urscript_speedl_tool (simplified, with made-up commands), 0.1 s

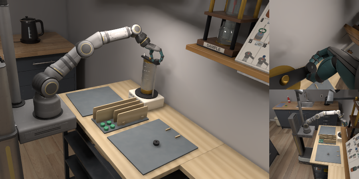R 173 493 1429, 24 96 12, 90 -18 -39, 28, tips 6 17 104, 21 57 106, 5 58 106. Base. Camera 1663, 4 44 90, 100 -8 0

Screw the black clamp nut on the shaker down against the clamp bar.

speedl(in_tool([-0.001, -0.005, 0.003, 0.03, 0.01, -1.87]), a=5)
rq_move(153)
set_thumb([0.000, 0.000, 0.000])
set_index([0.000, 0.009, 0.000])
set_middle([0.000, 0.020, 0.003])
set_base([0.000, 0.000, 0.00])
